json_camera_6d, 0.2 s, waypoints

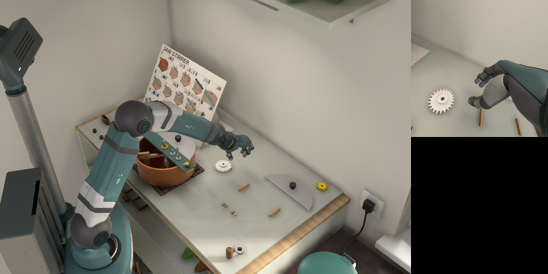R 117 66 1714, -4 60 80, 90 -32 28, 36, tips 15 21 124, 24 72 125, 6 73 125. Base. Camera 1270, -4 -77 -64
{"arm": {"position": [0.117, 0.066, 1.714], "rotation": [-0.428, -0.732, 0.530, 0.903, -0.323, 0.283], "gripper": 0.036, "thumb": [0.015, 0.021, 0.124], "index": [0.024, 0.072, 0.125], "middle": [0.006, 0.073, 0.125]}, "base": [0.000, 0.000, 0.000]}

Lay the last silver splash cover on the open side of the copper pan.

{"arm": {"position": [0.173, 0.088, 1.702], "rotation": [-0.292, -0.800, 0.524, 0.956, -0.237, 0.172], "gripper": 0.036, "thumb": [0.015, 0.021, 0.124], "index": [0.024, 0.072, 0.125], "middle": [0.006, 0.072, 0.125]}, "base": [0.000, 0.000, 0.000]}
